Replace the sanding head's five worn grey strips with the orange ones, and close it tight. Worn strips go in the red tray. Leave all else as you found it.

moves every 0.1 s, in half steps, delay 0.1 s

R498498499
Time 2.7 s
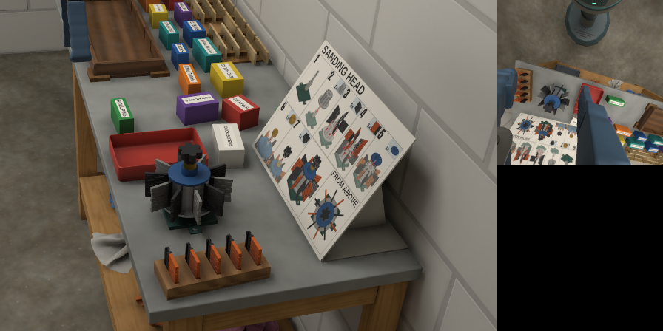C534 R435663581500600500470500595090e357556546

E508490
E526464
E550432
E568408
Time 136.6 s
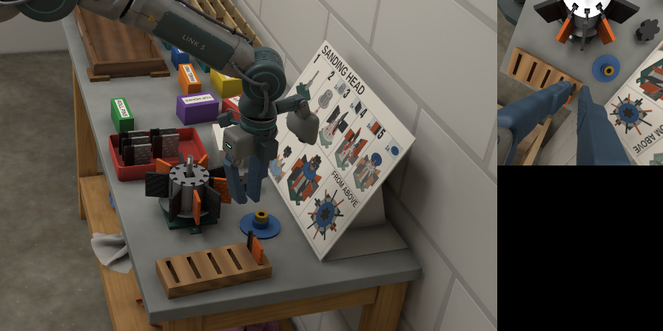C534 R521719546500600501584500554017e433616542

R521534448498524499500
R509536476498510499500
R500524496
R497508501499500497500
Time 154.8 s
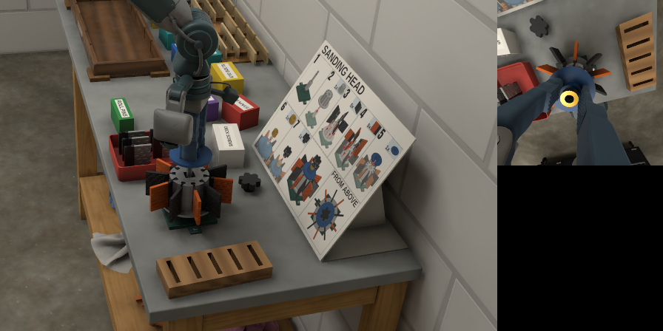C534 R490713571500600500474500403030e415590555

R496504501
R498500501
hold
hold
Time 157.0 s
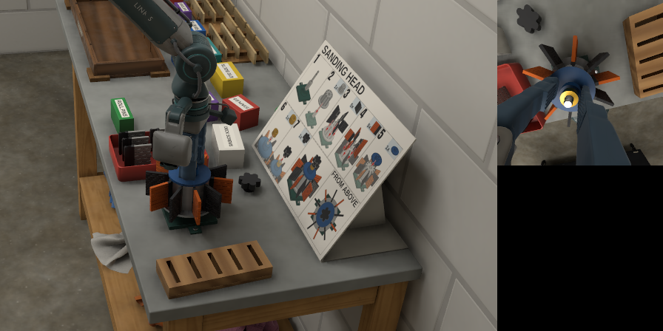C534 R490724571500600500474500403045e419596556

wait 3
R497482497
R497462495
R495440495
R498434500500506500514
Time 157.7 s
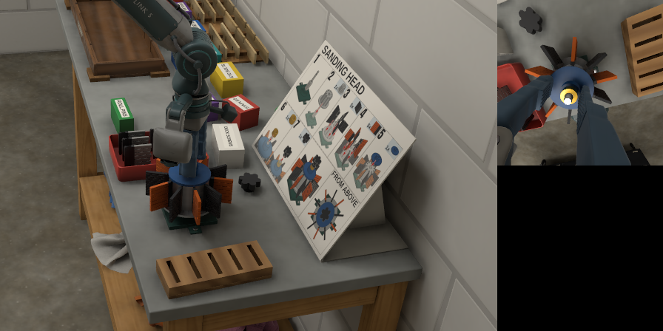C534 R490721571500600500474500403045e418594555

R510442514500528500500
R523460531500552500500
R535490545500576500500
R541516554500592500500
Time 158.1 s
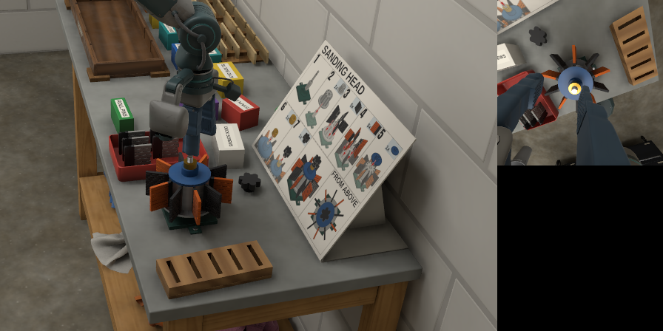C534 R492710574500600500456500410059e415590556

R545528556500600500500
R545528557500602500500
R544526555501602498500
R544526557501602498500
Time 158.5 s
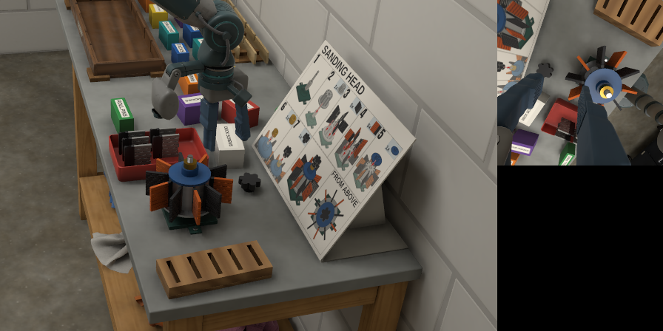C534 R502715585499600499409499459059e422602562

R546526556500602498500
R545528556502600498500
R539534551502592498500
R533540542501578497500
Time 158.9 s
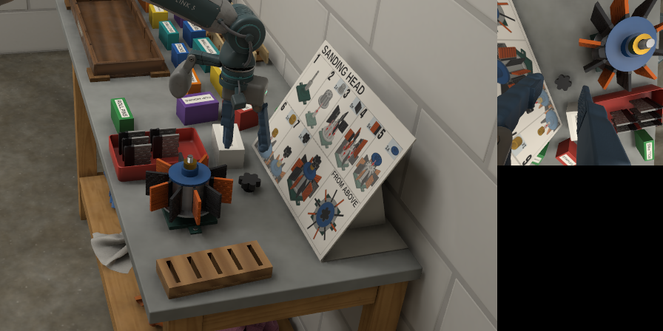C534 R511721597499600499405499532059e428618569

R520544526501548497500
R510540510500522497500
R501522502
hold
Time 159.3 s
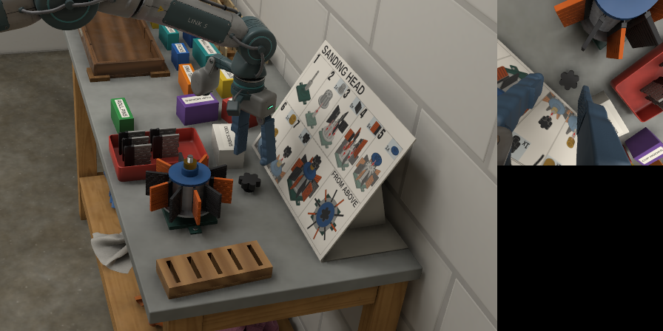C534 R517730603499600499424500565059e432632572

R496498498
R497498497502500499500
hold
hold
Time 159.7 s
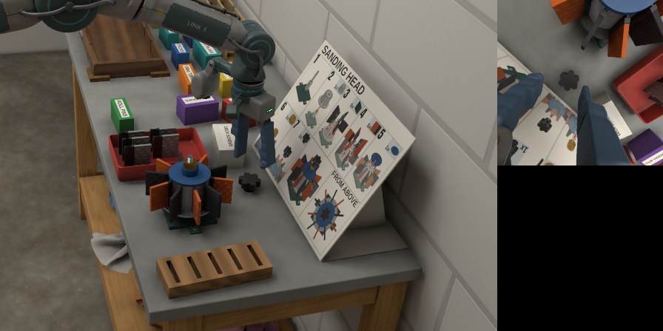C534 R517731603500600500425500566059e432633572

hold
hold
hold
R496496498
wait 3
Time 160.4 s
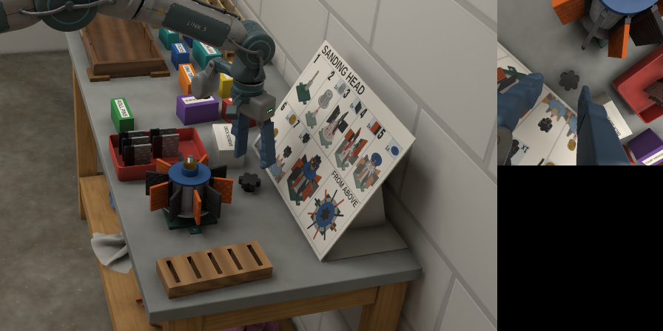C534 R517731603500600500425500566059e432632572

R496516498500496500500
R496536501500494500500
R496552501
R498552501
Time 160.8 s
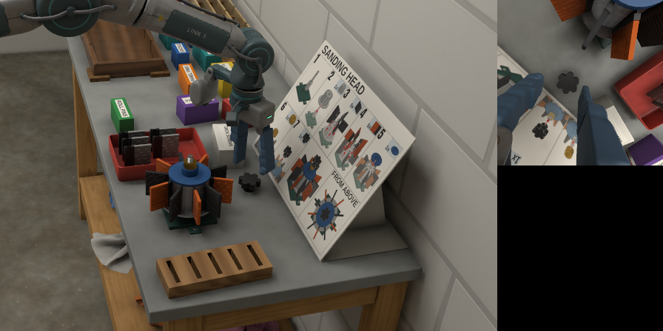C534 R516736604500600500423500564059e433635572

R497550497
R499540496
R501528494
R502516496
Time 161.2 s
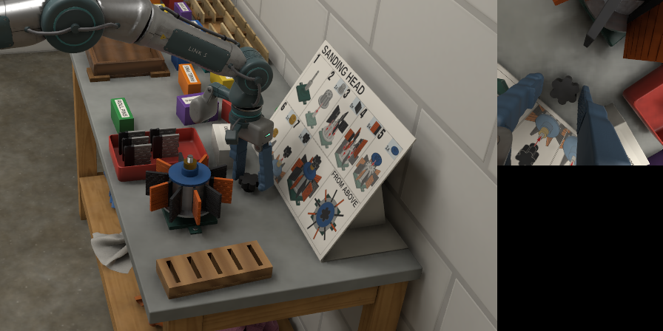C534 R517746603500600500423500564059e434642573

R500506497
hold
hold
R496496498500500500460
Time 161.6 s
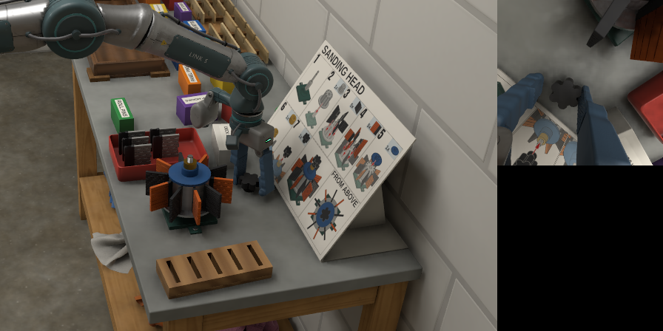C534 R517748603500600500423500564059e434645573

R496496498500500500460
R499496498500500500460
R497496500500500500460
R496498498500500500460
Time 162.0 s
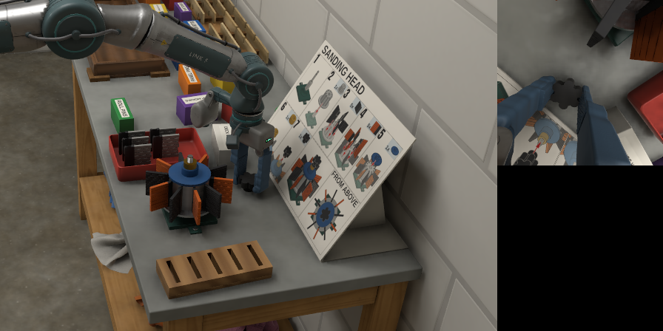C534 R517748603500600500423500564042e434645573

R496498498500500500490
R496498498500500500490
R496498498500500500490
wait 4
R496474498
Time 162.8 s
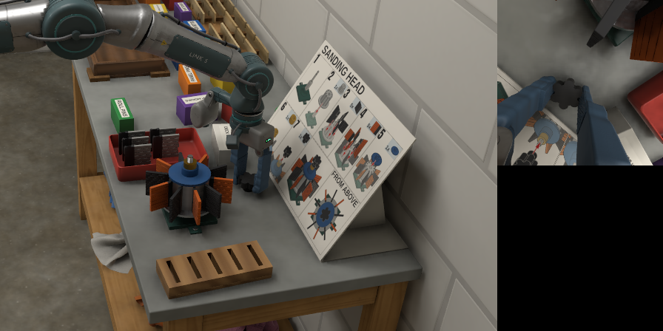C534 R517748603500600500423500564041e434646573

R496450498
R497428500
R495422497500498500500
R492418494500490500500
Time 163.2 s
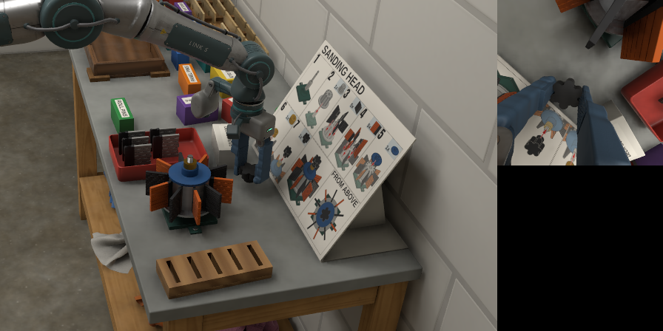C534 R517740603500600500423500564041e433639572

R487418484500476500500
R473430468500442500500
R460444452500412500500
R452454446499396503500
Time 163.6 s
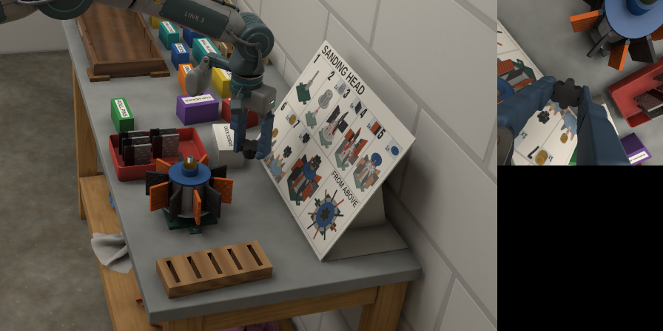C534 R515724600501600500411500546041e430623570

R452458444499392502500
R452460442498392502500
R452458443498392502500
R452456444498392501500
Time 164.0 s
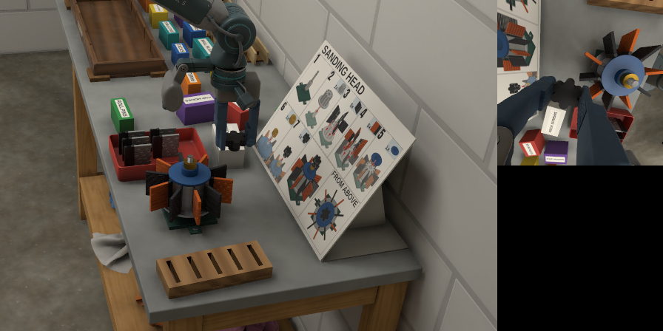C534 R505716588500600501404500471041e424606563

R452458445497390501500
R452458445499390502500
R455464447498396501500
R464490456500416500500
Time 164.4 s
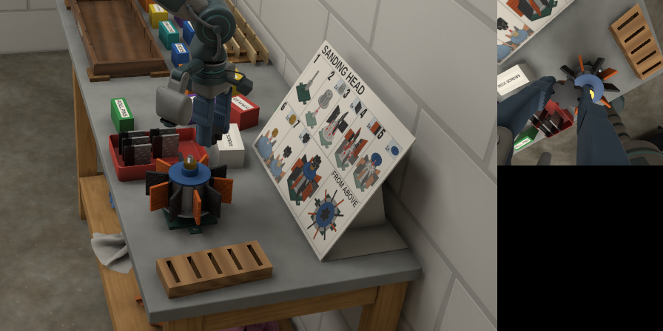C534 R496707577500600500454500411041e416592557

R474518468500438500500
R485532484498466500500
R492528494
R496514500
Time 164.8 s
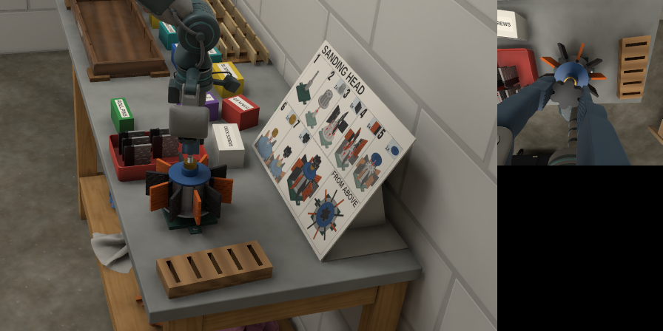C534 R491709570500600500499500400041e414589554

hold
hold
hold
hold
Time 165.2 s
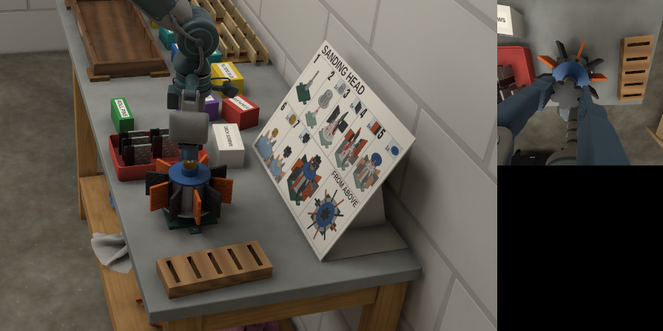C534 R490711570500600500499500400041e414589554

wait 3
R498502502
R498506502
R498508502
R498508502
R496510500
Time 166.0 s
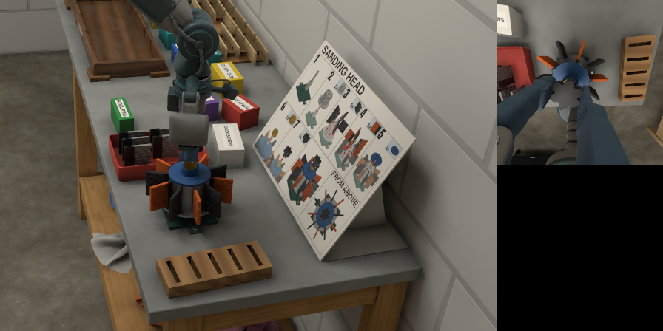C534 R490713570500600500499500400041e415590554

R496510500
hold
R498504500500500500500
hold
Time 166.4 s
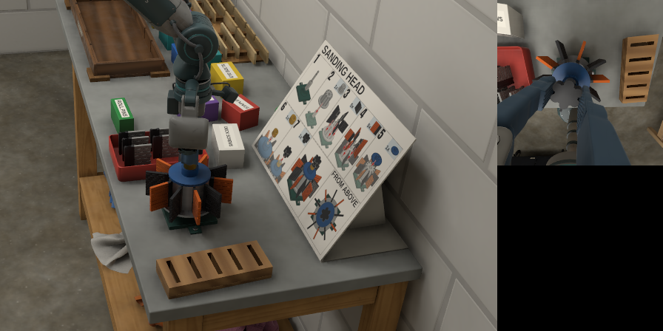C534 R490714570500600500499500400041e416591554

hold
R492504500500524500500
R488504502500554500500
R484504505500584500500
R481504507500602500500
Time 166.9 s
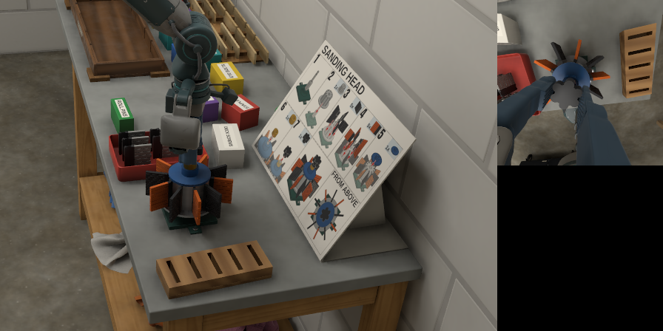C534 R489714570500600500482500402041e415590554

R483504512500612500500
R486504515500614500500
R489504518500614500500
R493504520503616500500
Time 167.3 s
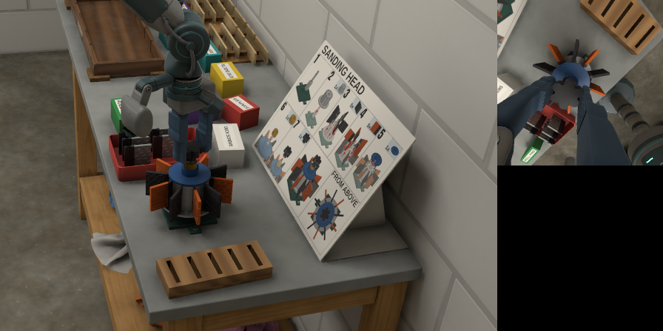C534 R486714572500600500418500442041e414589555

R497504521503616499500
R502504519502614500500
R506504518502614498500
R512504516502614498500
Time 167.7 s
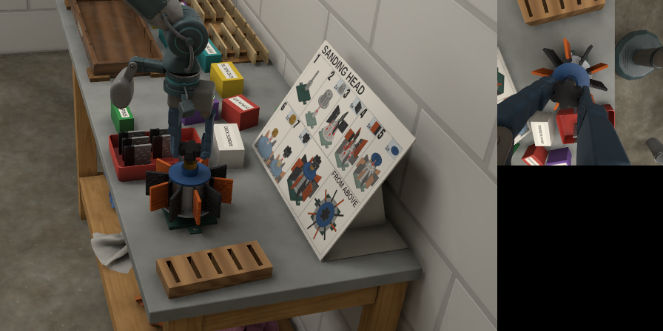C534 R485714576500600499402500522041e413589558

R515504513502614499500
R517504510500614497500
R519504506500614497500
R521502501501614498500
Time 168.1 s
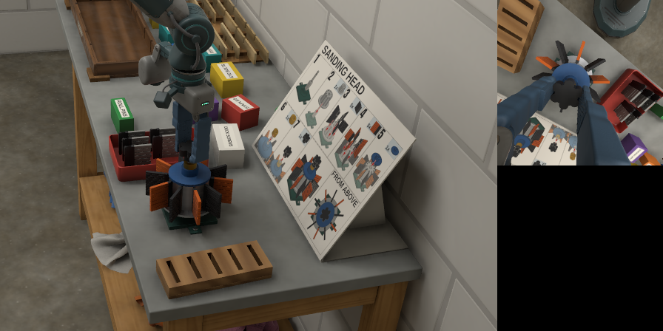C534 R488714580499600500450500586041e415591559

R520502496501616496500
R521502492500616496500
R519502488500614498500
R516502485499614498500
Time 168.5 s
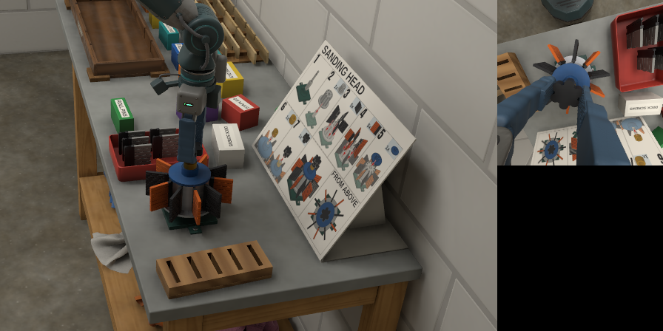C534 R492715580499600500530500595041e417594559

R513502482498614496500
R510502478499614498500
R505502476498614499500
R500502476496614498500
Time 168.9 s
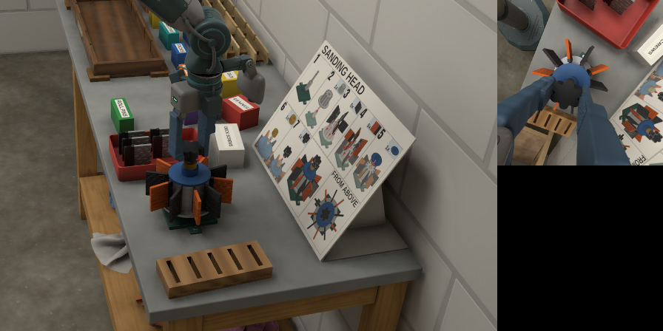C534 R495715578499600501590500543041e418595558

R496502476498616500500
R491502476498616500500
R488502478498614500500
R484502483498610501500
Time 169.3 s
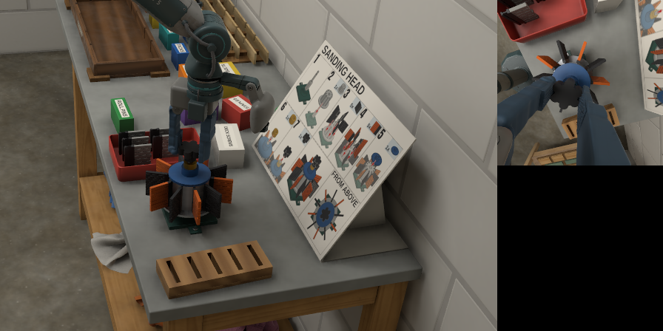C534 R495715573500600501592501462041e418594555

R484502487497594499500
R486502492497572500500
R489502495499540502500
hold
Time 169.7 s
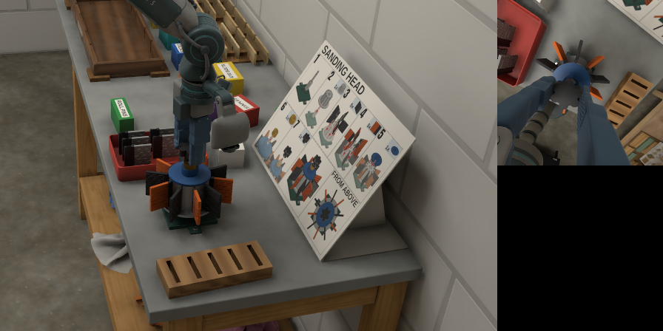C534 R493715571500600501548501412041e417593554

hold
R496502498497500501519
hold
hold
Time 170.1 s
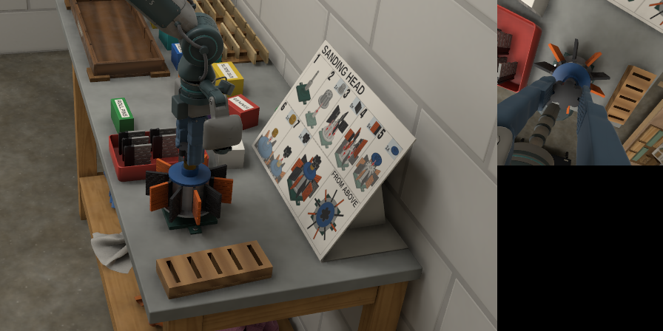C534 R493715571500600501543500410041e417592554

hold
hold
R497498501500500500500
R498498499500496500500
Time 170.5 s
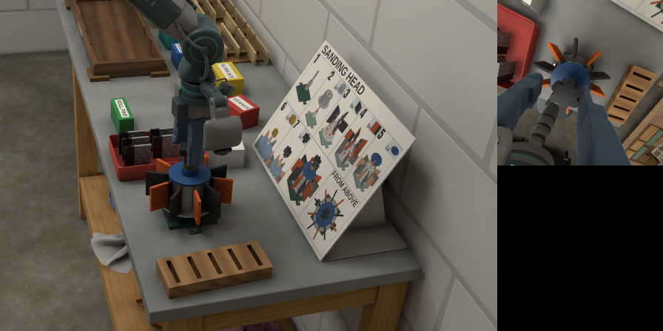C534 R493715570500600500543500410060e417593554

R506498496500474500500
R515496496500446500500
R519496504500416500500
R516496515500394500500
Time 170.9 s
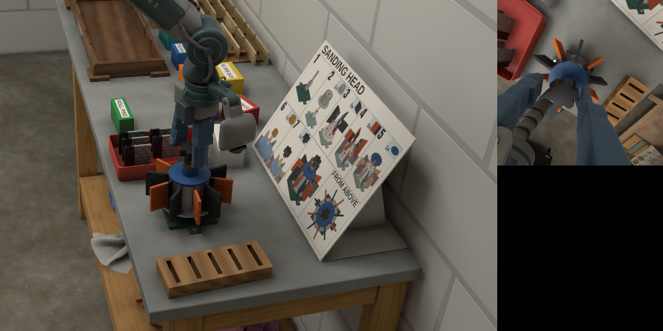C534 R495715570500600500565500424060e418594554

R512496524500384500500
R506498529500380500500
R498498530500380500500
R493496529502382498500
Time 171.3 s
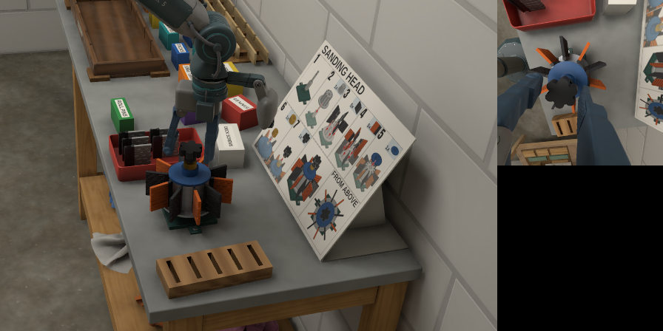C534 R497715575499600500600501499060e420597556

R487496525502382498500
R482496522500382500500
R477498519499382502500
R475498515500382500500
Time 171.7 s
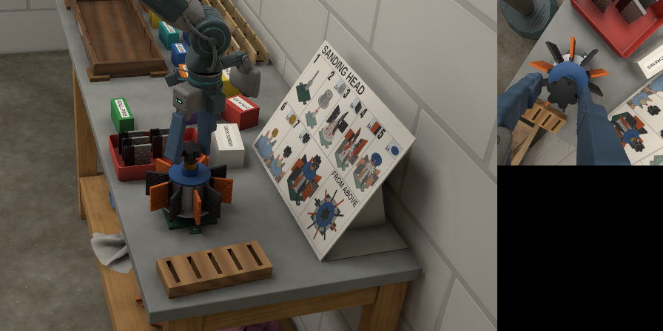C534 R495715580500600500566500575060e418596559

R472498509501382502500
R469496504501380502500
R469496497500380500500
R470498491500382500500
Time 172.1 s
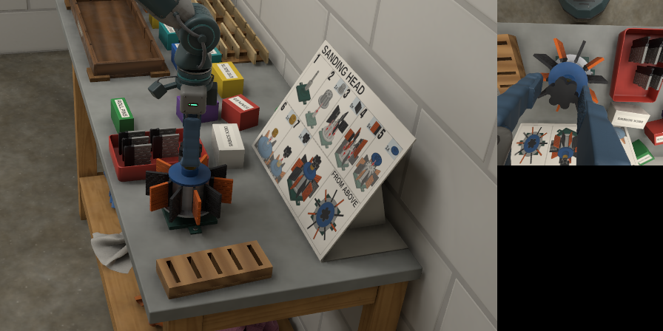C534 R489715582500600500485500599060e416593560

R473498485499382502500
R479498480499382502500
R482498478499382502500
R486498475500382500500
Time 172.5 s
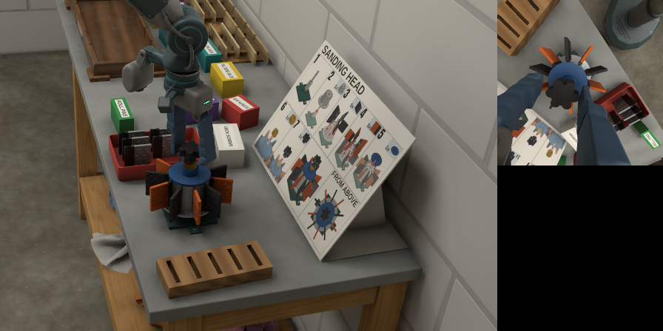C534 R485715579500600500415500553060e413589559

R493496472500382500500
R499496469498382500500
R504498472498382500500
R509498475500384500500
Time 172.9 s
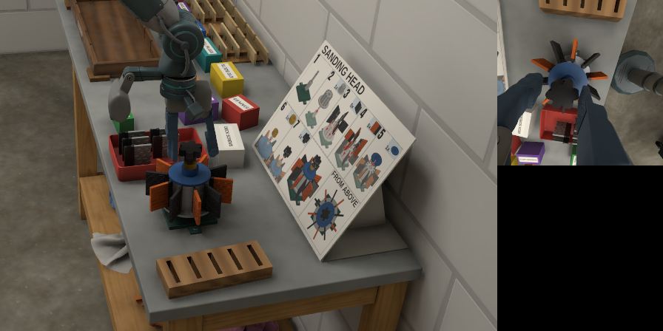C534 R484715573500600500404500470060e412588556

R514498484500402500500
R516498494498426499460
R510498501497460500460
R501496502498486501460
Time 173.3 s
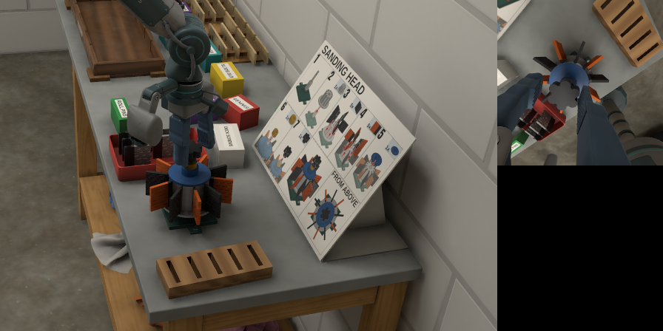C534 R487715570500600500442500419054e414589554

R497496499500500500460
R493496497500502500490
R493496497500502500490
R493496497500504500490
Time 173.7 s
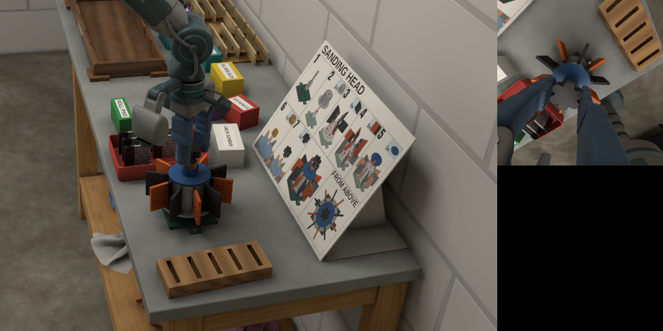C534 R488715571500600500443500418041e414590555

R491496501500526500500
R487496506500554500500
R486496511500586500500
R486496517501608499500
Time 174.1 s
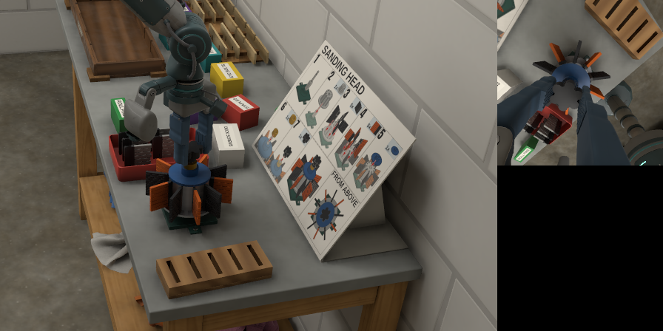C534 R487715572500600500424500435041e414589555

R491496520501618498500
R495496522501620498500
R500496522500620498500
R505496522500618498500
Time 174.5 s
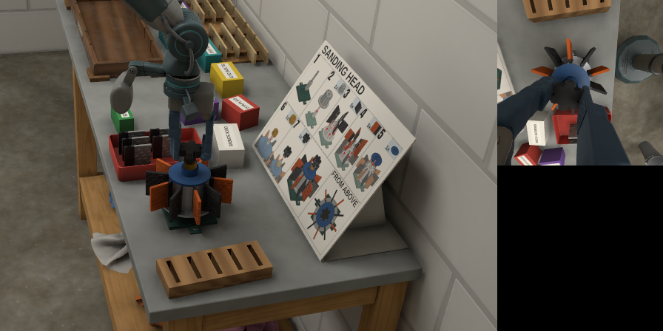C534 R485715576500600500401500515041e413589557

R509496520501618498500
R514496518501618497500
R519496513500618497500
R521496509500618497500
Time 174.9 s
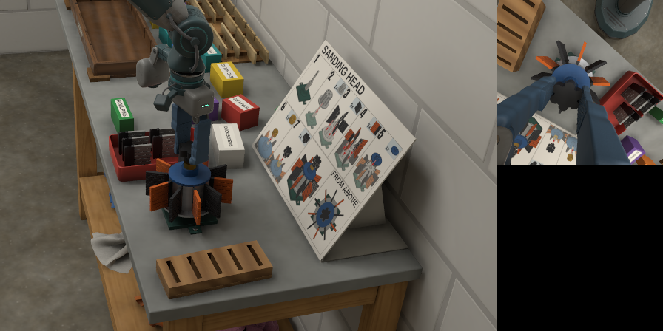C534 R487715579499600500447500585041e414591559

R522496504499618497500
R523496499500618498500
R522496492500618498500
R522496487500618498500
